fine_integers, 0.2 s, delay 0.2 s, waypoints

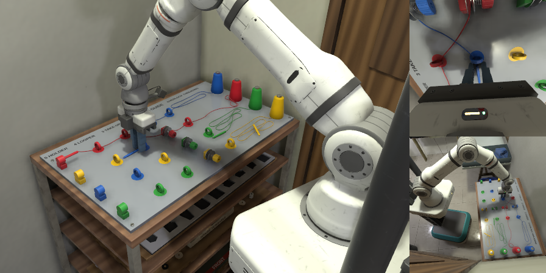R 625 186 17, 0 0 -100, -96 -27 0, 17. Base. Camera -237 520 649, 70 -46 -55, -53 -85 2
62457,18596,1727,25000,-19010,1,1665,0,0,0

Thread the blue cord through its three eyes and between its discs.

62628,18460,1328,25262,-18863,-25,0,61,0,0
